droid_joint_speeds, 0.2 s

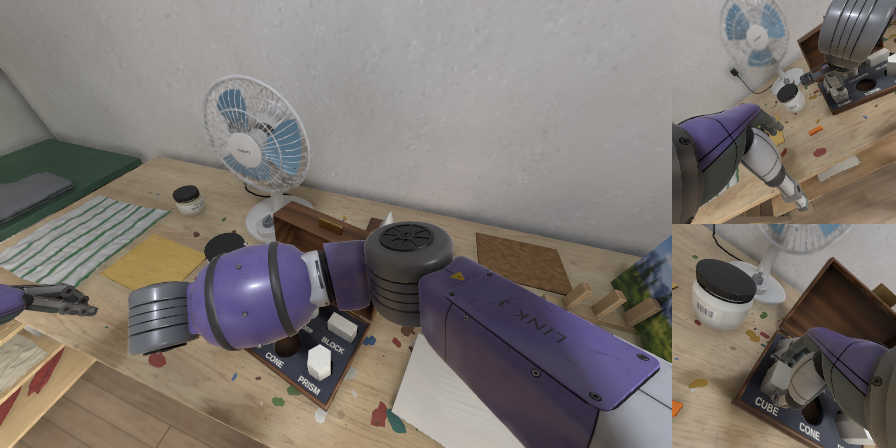R joints 88 -15 -101 84 -138 108 -50, 380 161 196, 0 0 -100, 86 -51 0, 35, tips 14 22 124, 23 72 125, 7 72 125, -10 43 56. L joints 25 141 -59 137 66 14 33, 272 389 325, 0 0 -100, -96 29 0, 96, tips 15 12 123, 21 -106 124, 4 -106 125, -13 -107 122. Torso joints 483. Base. Head 0 43. Camera 142 0 671, 73 0 -68, 0 -100 0

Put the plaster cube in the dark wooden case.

[-0.02, 0.00, -0.03, -0.03, -0.02, -0.03, 0.01, 0.79, 0.000, 0.000, 0.000, 0.000, 0.000, 0.000, 0.000, 0.000, 0.000, 0.000, 0.000, 0.000, 0.00, 0.00, 0.00, 0.00, 0.00, 0.00, 0.00, 0.00, 0.000, 0.000, 0.000, 0.000, 0.000, 0.000, 0.000, 0.000, 0.000, 0.000, 0.000, 0.000, 0.000, 0.000, 0.000, 0.00, 0.00, 0.00]
